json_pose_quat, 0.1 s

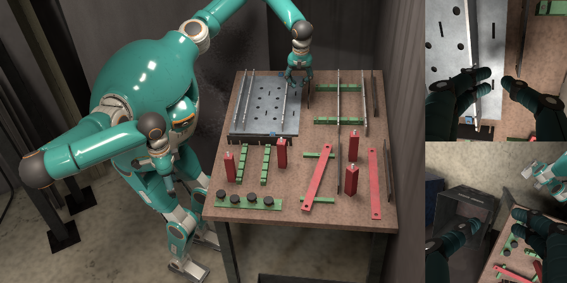R 309 -322 258, 0 0 -100, -68 73 0, 39, tips 0 -29 146, 12 27 147, -12 27 147. L 389 400 113, -8 -2 -100, 95 30 -8, 12, tips 0 15 145, 12 -14 147, -12 -14 146. Base. Camera 977 -945 1267, -44 57 -69, 86 50 -14
{"right": {"position": [0.309, -0.322, 0.258], "rotation": [0.001, -0.365, 0.931, -0.002], "gripper": 0.039, "thumb": [0.000, -0.029, 0.146], "index": [0.012, 0.027, 0.147], "middle": [-0.012, 0.027, 0.147]}, "left": {"position": [0.389, 0.400, 0.113], "rotation": [0.026, -0.590, -0.807, 0.033], "gripper": 0.012, "thumb": [0.000, 0.015, 0.145], "index": [0.012, -0.014, 0.147], "middle": [-0.012, -0.014, 0.146]}, "base": [0.000, 0.000, 0.000]}

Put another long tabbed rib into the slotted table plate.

{"right": {"position": [0.310, -0.322, 0.258], "index": [0.012, 0.028, 0.147], "middle": [-0.012, 0.028, 0.147]}, "left": {"position": [0.439, 0.418, 0.123], "rotation": [0.019, -0.586, -0.810, 0.022], "gripper": 0.013, "thumb": [0.000, 0.015, 0.146]}}
